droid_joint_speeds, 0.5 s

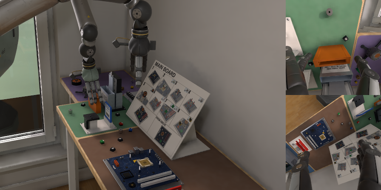R joints 123 0 -123 70 -70 42 68, 605 -14 334, 0 0 -100, 0 100 0, 126, tips 0 -75 145, 23 74 147, 0 74 147, -23 74 147. L joints -57 131 22 127 -48 -12 84, 390 350 86, 5 11 -99, -34 94 9, 116, tips 0 68 145, 23 -103 129, 0 -66 147, -23 -98 133. Torso joints 783. Base. Camera 577 -1246 818, 4 91 -42, 100 -2 4

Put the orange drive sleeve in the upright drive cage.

[0.00, 0.00, 0.00, 0.00, 0.00, 0.00, 0.00, 0.00, 0.000, 0.000, 0.000, 0.000, 0.000, 0.000, 0.000, 0.000, 0.000, 0.000, 0.000, 0.000, 0.02, -0.12, -0.02, 0.06, 0.08, -0.26, 0.15, 0.16, 0.000, -0.010, 0.000, 0.000, 0.000, 0.000, 0.000, 0.010, 0.000, 0.000, 0.000, 0.000, 0.000, 0.000, 0.000, 0.000]
